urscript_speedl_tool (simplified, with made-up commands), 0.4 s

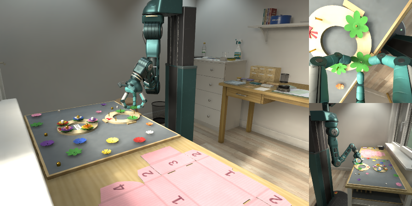R -110 361 1150, -1 100 0, 84 0 54, 43, tips 0 -33 138, 26 15 137, -23 13 136. Base. Camera 416, 0 28 96, 100 0 0

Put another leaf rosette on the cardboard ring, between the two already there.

speedl(in_tool([-0.001, 0.004, 0.040, 0.01, 0.00, 0.00]), a=5)
rq_move(186)
set_thumb([0.000, 0.000, 0.000])
set_index([0.000, 0.000, 0.000])
set_middle([0.000, 0.000, 0.000])
set_base([0.000, 0.000, 0.000])
